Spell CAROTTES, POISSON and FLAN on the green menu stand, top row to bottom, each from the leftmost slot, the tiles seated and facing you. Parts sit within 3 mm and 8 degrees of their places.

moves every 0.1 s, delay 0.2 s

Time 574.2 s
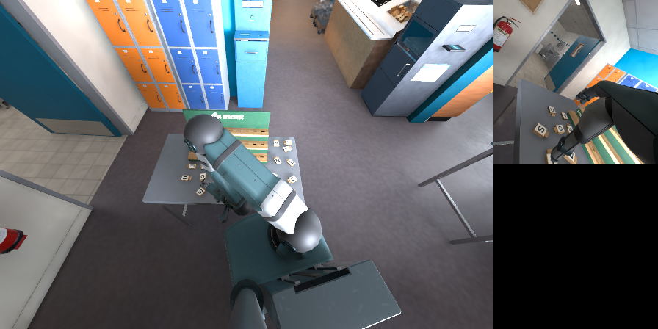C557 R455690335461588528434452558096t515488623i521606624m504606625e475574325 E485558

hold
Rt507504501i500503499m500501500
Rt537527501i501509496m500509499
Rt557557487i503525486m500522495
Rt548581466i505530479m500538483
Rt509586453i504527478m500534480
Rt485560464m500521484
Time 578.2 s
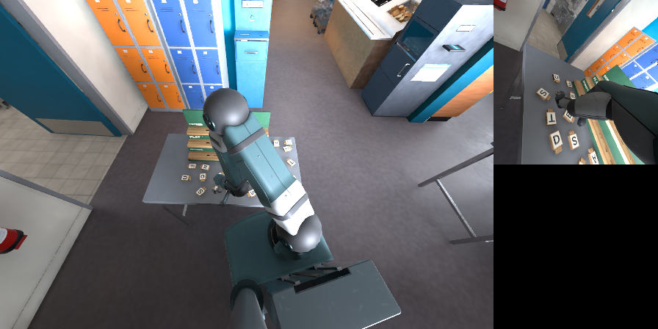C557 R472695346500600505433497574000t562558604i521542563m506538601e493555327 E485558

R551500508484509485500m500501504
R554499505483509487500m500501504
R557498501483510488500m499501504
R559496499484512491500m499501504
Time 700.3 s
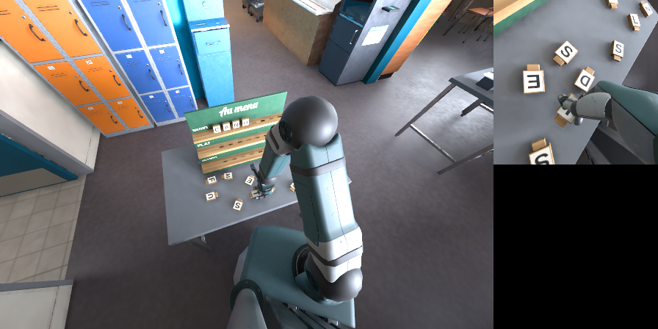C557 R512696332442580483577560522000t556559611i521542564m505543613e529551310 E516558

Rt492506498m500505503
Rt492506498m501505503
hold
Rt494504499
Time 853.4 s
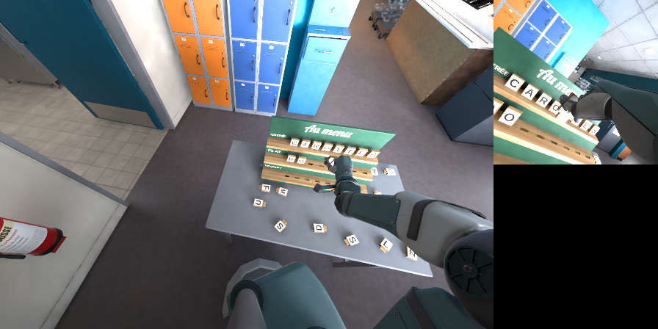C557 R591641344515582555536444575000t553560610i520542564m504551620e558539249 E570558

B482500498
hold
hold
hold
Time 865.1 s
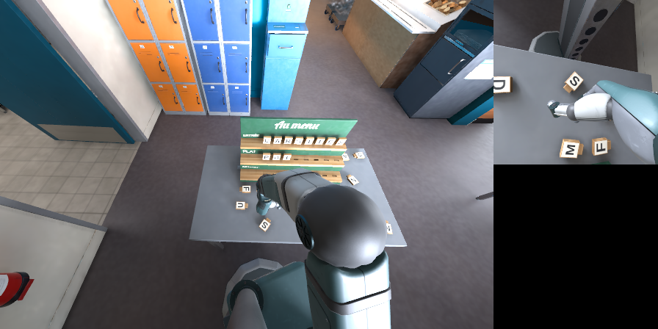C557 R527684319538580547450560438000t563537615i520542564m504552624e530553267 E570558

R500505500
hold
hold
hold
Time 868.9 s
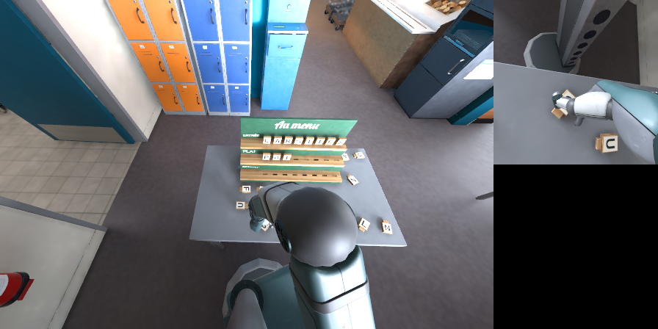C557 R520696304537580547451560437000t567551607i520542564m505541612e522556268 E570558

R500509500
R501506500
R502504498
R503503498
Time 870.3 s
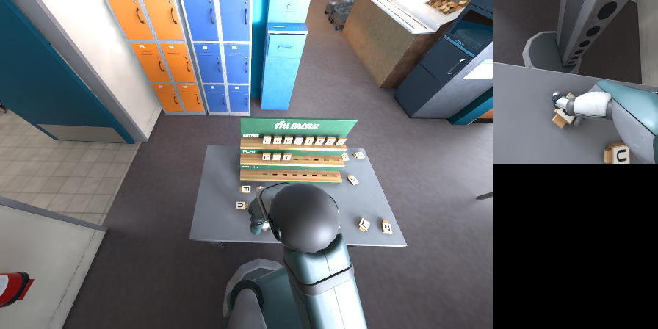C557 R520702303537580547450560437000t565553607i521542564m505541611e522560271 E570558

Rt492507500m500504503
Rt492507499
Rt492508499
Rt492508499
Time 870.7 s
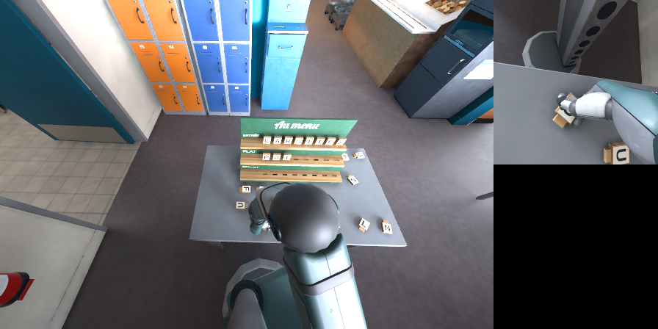C557 R520702303538580547450560437000t556559609i521542564m505542612e522559271 E570558

hold
Rt494505499
Rm500502501
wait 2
R500500500
R500497500t496504499
R500493500
R500489500
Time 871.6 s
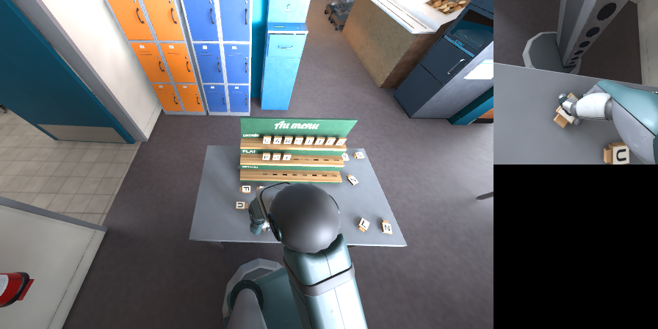C557 R520701303538580547451560437000t555560609i521542564m505543613e522559270 E570558

R500487500
R500487500
R500492500m500501500
hold
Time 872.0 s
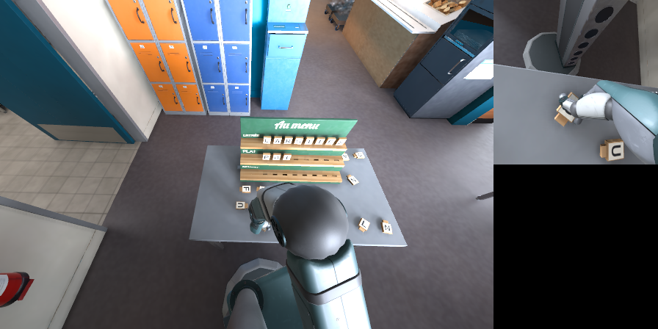C557 R520696303537580547450560437000t555560609i521542564m505545614e523555267 E570558

hold
hold
Rt493505500m500503503
Rt492506499m500505503
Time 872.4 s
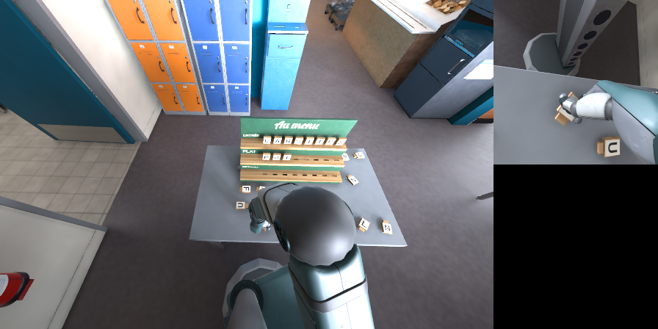C557 R520696303537580547450560437000t555561609i521542564m505547615e523555267 E570558

Rt492507499m500505503
Rm500503502
Rm500499501
Rt495503500
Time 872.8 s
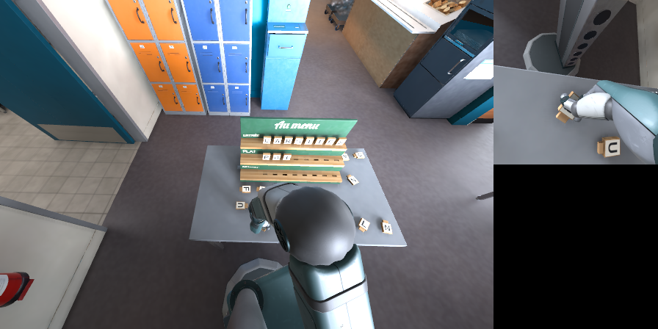C557 R520696303537580547450560437000t553564608i521542564m504554619e523555267 E570558

hold
hold
hold
R502492502501503500500
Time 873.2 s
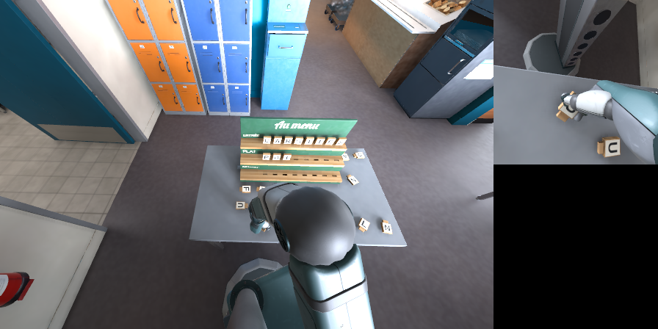C557 R520696303537580547450560437000t553564609i521542564m504553620e523555267 E570558

R504484506503508501500
R507480512507516503500
R510480519510523504500
R513481524512528506500
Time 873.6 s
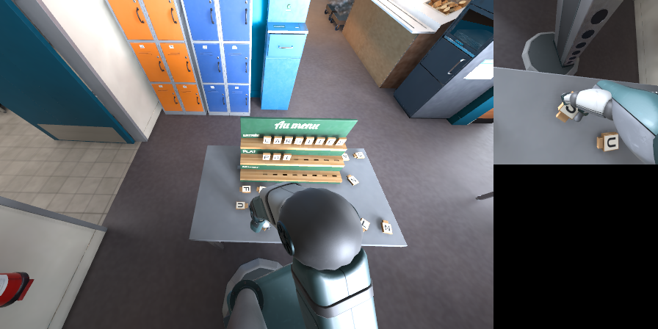C557 R522691304540579546445561443000t553564609i521542564m504553620e525551264 E570558

R516483527513531508500
R517484528514533509500
R518485528514533510500
R519486528513532511500
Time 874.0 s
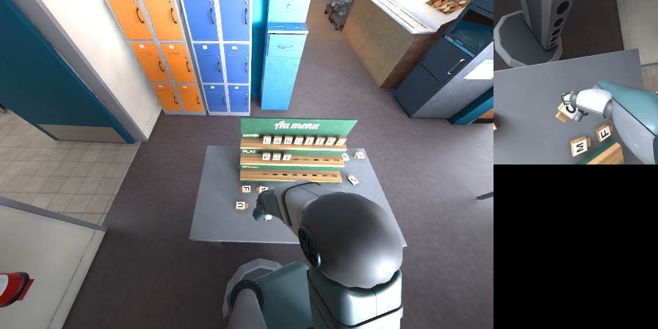C557 R528684314552576540423562482000t553564609i521542564m504553620e532547262 E570558

R520486529513532512500
R521485529514531513500
R521485529514531514500
R522486528514530515500
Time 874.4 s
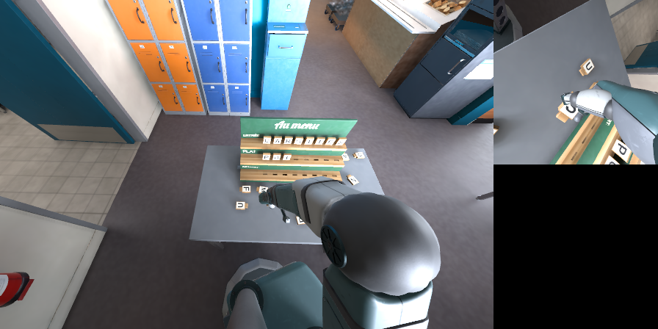C557 R536678326555578529417547532000t553564609i521542564m504553620e537546261 E570558

R523486528515529516500
R524486527515529517500
R525486526515528518500
R526487525516527519500
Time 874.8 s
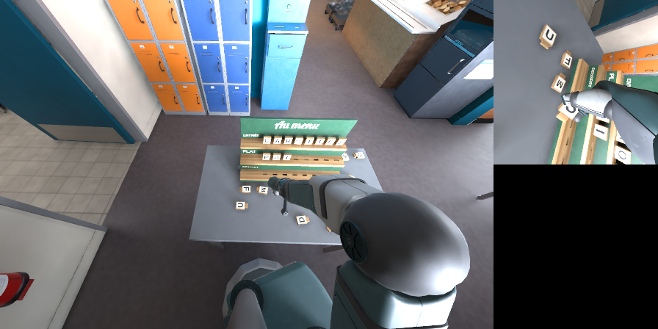C557 R544672338548585523433519572000t553564609i521542564m504553620e543545261 E570558

R526488526516526520500
R526489525517525520500
R527490525517524521500
R528491525518522522500
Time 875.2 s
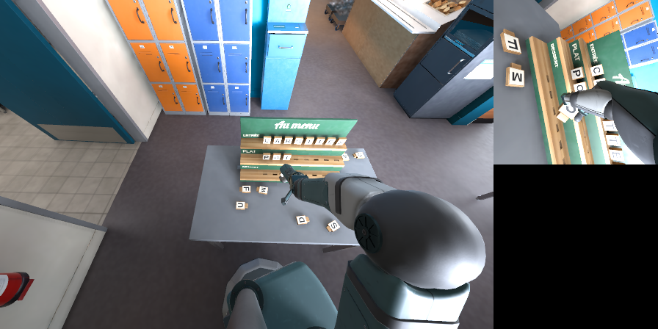C557 R554667349532591526466485593000t553564609i521542564m504553620e548547263 E570558

R528493526518521522500
R526497526518518522500
R523501525517515520500
R517506522512510515500
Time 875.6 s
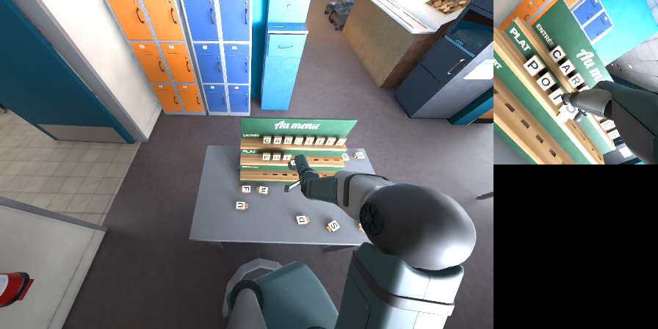C557 R565664360513590542505457590000t553564609i521542564m504553620e554553268 E570558

R512508518508506509500
R506506511
hold
hold
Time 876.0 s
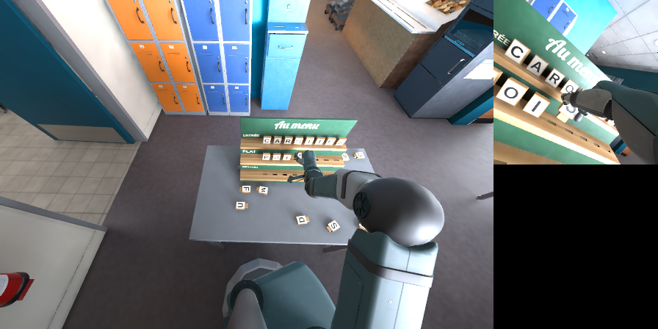C557 R571666369503584554526447581000t553564609i521542564m504553620e557561274 E570558

hold
hold
hold
hold
hold
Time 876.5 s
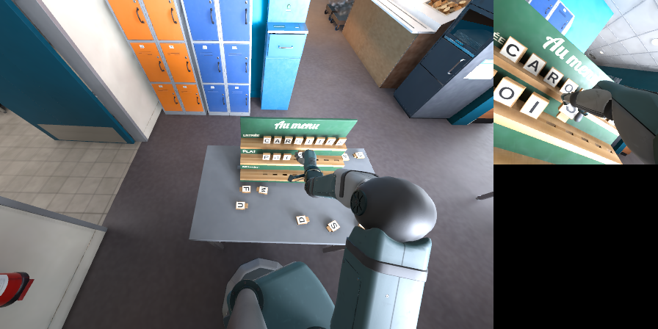C557 R571666370503584555525446580000t553564609i521542564m504553620e557561274 E570558

R499500500
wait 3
R497503502495500502500
R495506505489499503500
R495507508486499504500
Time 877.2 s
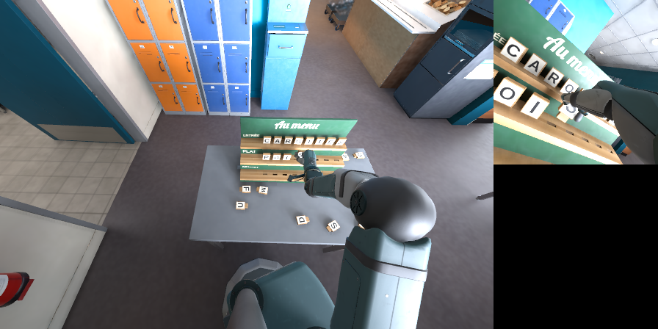C557 R570666370503584554526447581000t553564609i521542564m504553620e557561274 E570558

R497506510486500504500
R501507510489501503500
R503507508493501502500
R504507507
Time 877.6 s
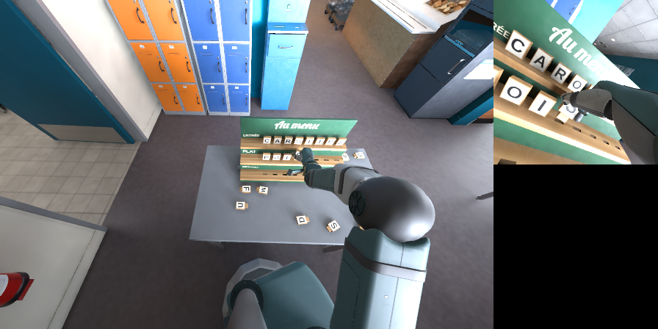C557 R568669373498593537528465589000t553564609i521542564m504553620e556561275 E570558

R504505505
R503504504
R503504504
R502503503
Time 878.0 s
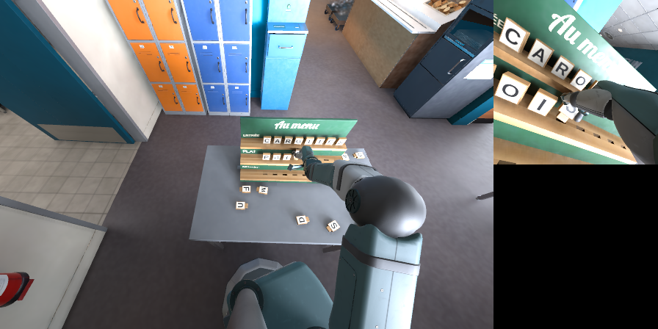C557 R570672375497594533529469591000t553564609i521542564m504553620e557564276 E570558

R502503502
R502502502500500500500
R502502502
R501502500504500499500
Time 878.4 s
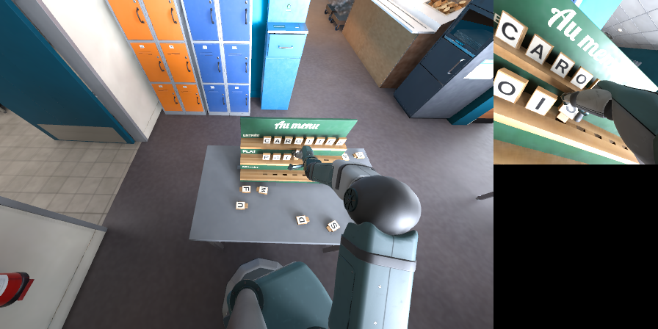C557 R571674377497594533529469590000t553564609i521542564m504553620e557566277 E570558

R500502498508500498500
R500503496511499496500
R499503495512498495500
R499503496509499496500
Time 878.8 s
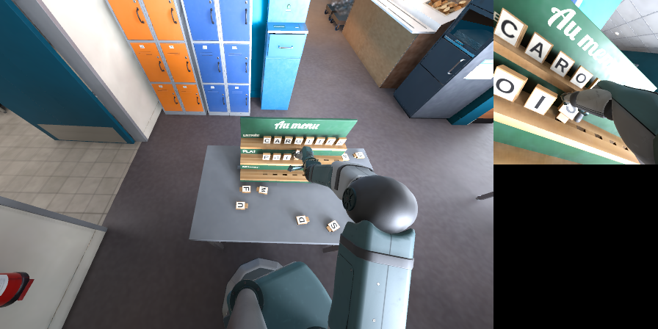C557 R571674377499592540528462588000t553564609i521542564m504552619e557567278 E570558

hold
hold
hold
R499502498505499497500
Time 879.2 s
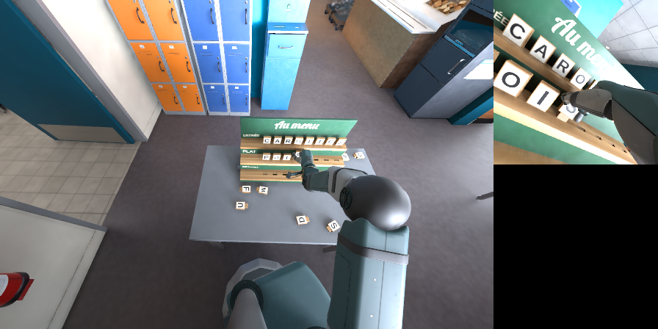C557 R571675376503587549525452584000t553564609i521542564m504552620e557569279 E570558

R499504497509498494500
R498506496510498493500
R498506496509498494500
R499504497506499495500
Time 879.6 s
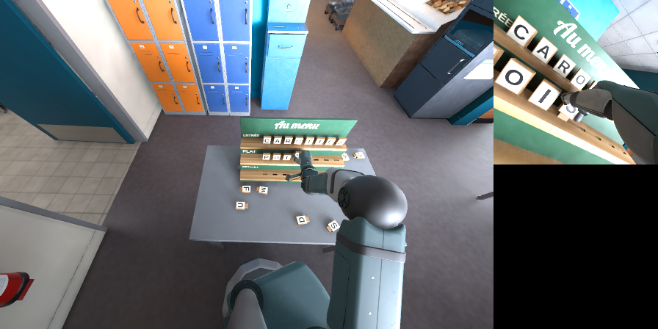C557 R571676375506583556521444580000t553564609i521542564m504552620e558572281 E570558

R500502498504499497500
hold
hold
hold
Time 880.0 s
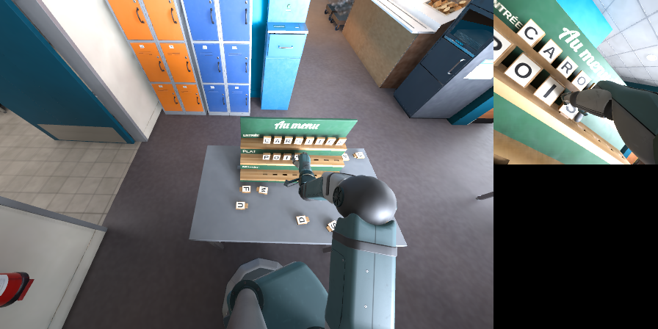C557 R571677375510577563516437576000t553564609i521542564m504553620e558575282 E570558

Rt502489505m501498501
Rt505490504m501497500
Rt505490504
Rt503492503m500498500
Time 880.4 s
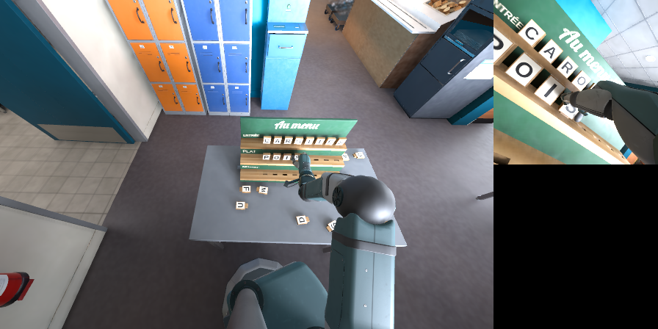C557 R571677375510577563516437576000t555559611i521542564m505552621e558575282 E570558

Rt503495501
Rt506497499m499501502
Rt505496499m499503502
Rm500503501
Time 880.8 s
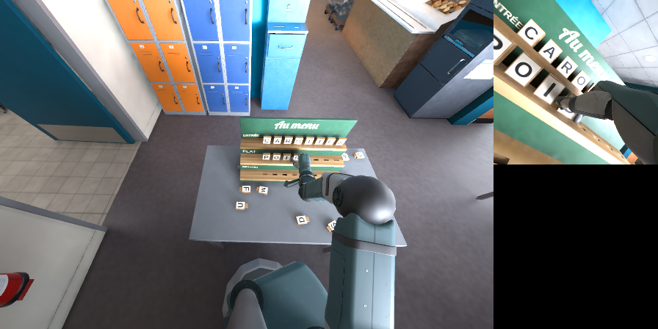C557 R571677375510577563516437576000t558552614i521542564m505550621e558575282 E570558

Rt502495501m500501500
Rt501494502m500500499
Rt499493503
Rt499493503
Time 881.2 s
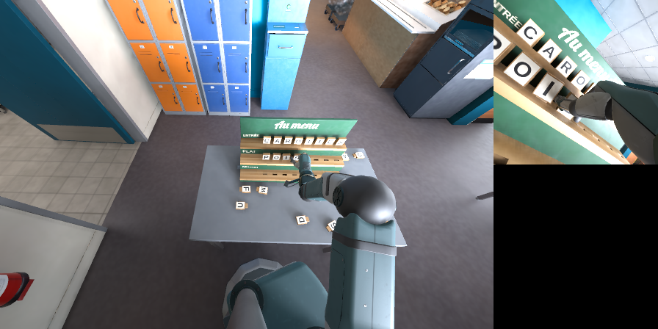C557 R571677375510577563516437576000t559552614i521542564m504553622e558575282 E570558

Rt498494503
Rt498497502
Rt499500501
Rt499503500m501500500
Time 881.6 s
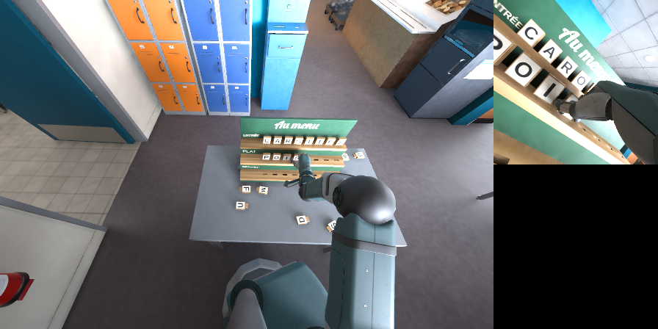C557 R571677375510577563516437576000t556546617i521542564m504552621e558575282 E570558

Rt497501501m501499500
R501499492498500501500t495499502
R501497480496501502500
R505496469491503505500t497500501
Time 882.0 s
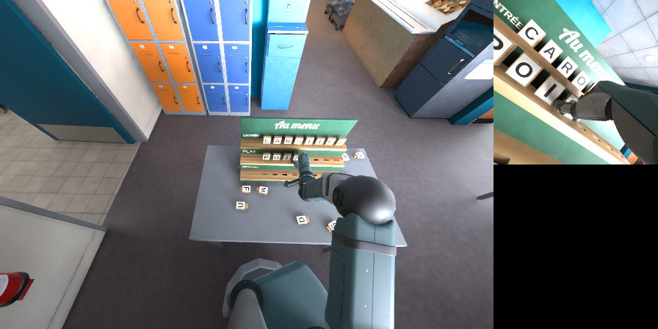C557 R571677374510577562516437576000t554547618i521542564m505553622e558574282 E570558

R509496463486505508500t499500500m499500501
R512498460481507511500t501498500
R513500460478508512500t504497499m499500502
R514502460476509513500t505497499m500500501
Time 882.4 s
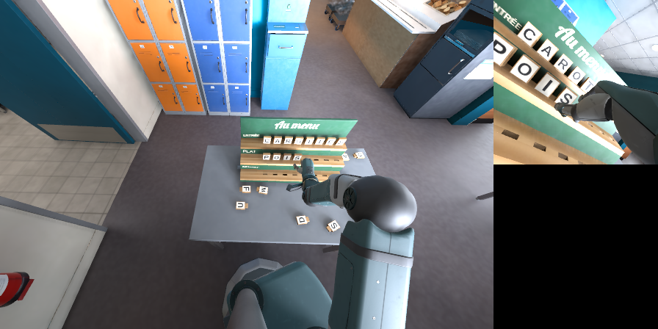C557 R573676361506586550525450583000t550546620i521542564m505552622e559562275 E570558

R515503460476510513500t504498499
R516503460476511513500t502499499
R516503460476512513500
R515504459476513513500
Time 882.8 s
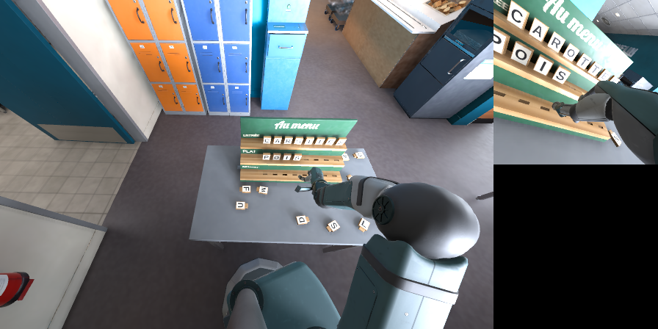C557 R577678343493598520543485589000t555543619i521542564m504552623e561552266 E570558

R515504458477513513500t500501499
R515504457476514512500
R515505456476514512500t500502499
R514506457477514512500t500502499
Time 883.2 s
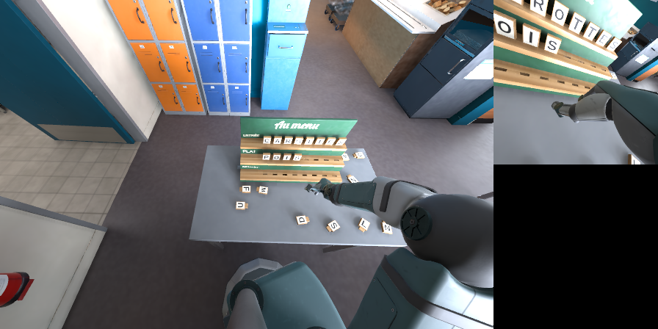C557 R582680325476597491558522579000t555543618i521542564m504552623e565548260 E570558

R513506460479513511500
R510508467483511509500
R507510476487508507500t500501499
R504508486492505504500
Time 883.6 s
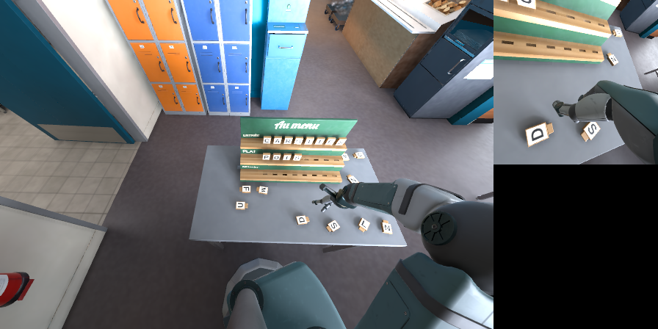C557 R586682307457585470565553555000t555545617i521542564m504552623e571550259 E570558

Rt500501499
Rt500502499
Rt499502499
hold
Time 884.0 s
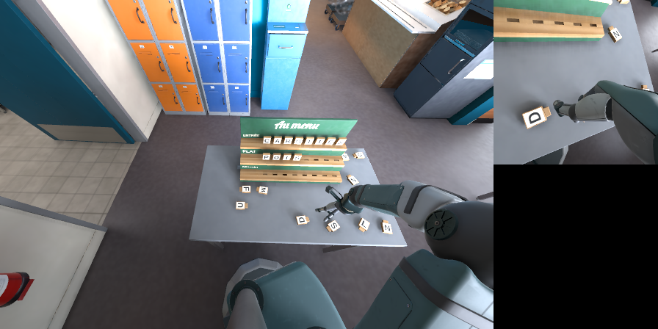C557 R587684302451580465565560546000t555546616i521542564m504552623e573552260 E570558

B505500493
Rt500501499 B515500477
R502500499 B526499456
Rt500501499 B531498442
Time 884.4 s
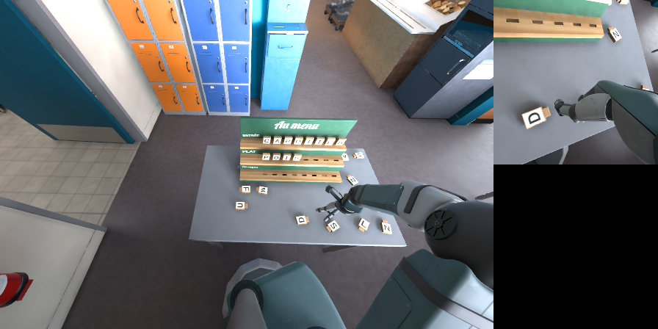C557 R588684302451580465565560546000t554548614i521542564m504552623e574552261 E570558

Rt499502499 B530498443
B521498458
B509499477
R498500500t500501499
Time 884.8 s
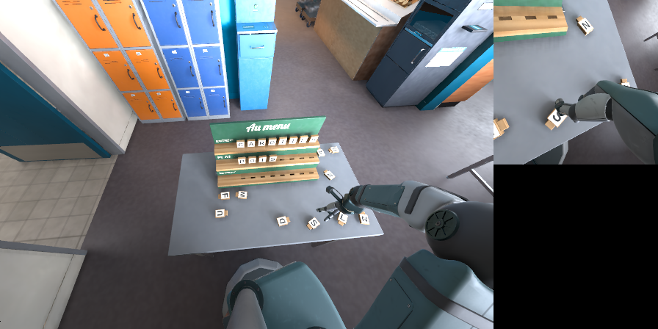C557 R587684302451580465565561546000t554550613i521542564m504552623e572552260 E570558

hold
R499500501t500501499
hold
Rt499501499
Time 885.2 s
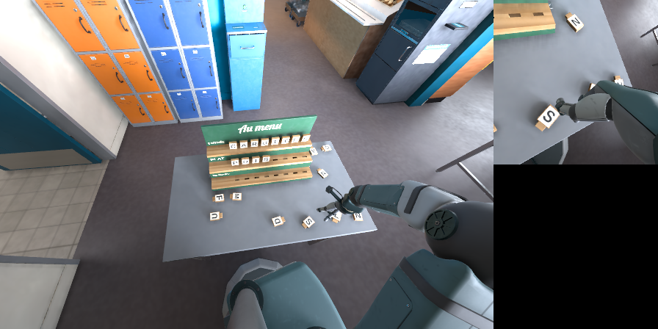C557 R587684302451580465565560546000t554551612i521542564m504552623e573552260 E570558

hold
Rt499501499
hold
Rt500501500
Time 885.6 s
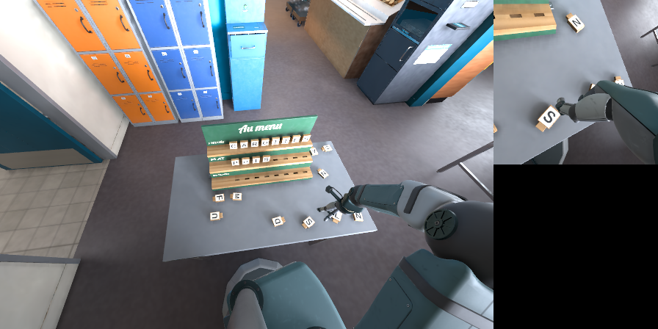C557 R587684302451580465565560546000t553552611i521542564m504552623e573552260 E570558

Rt500501500 B500500500
R500507499
R500516499
R500516499
hold
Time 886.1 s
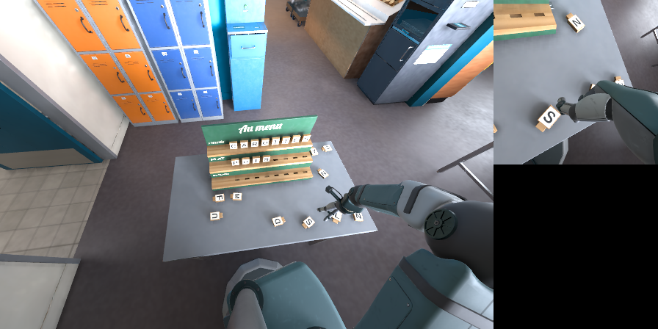C557 R587686302451580465565560546000t552553611i521542564m504552623e574554262 E570558

hold
hold
hold
Rt496503500m500496497
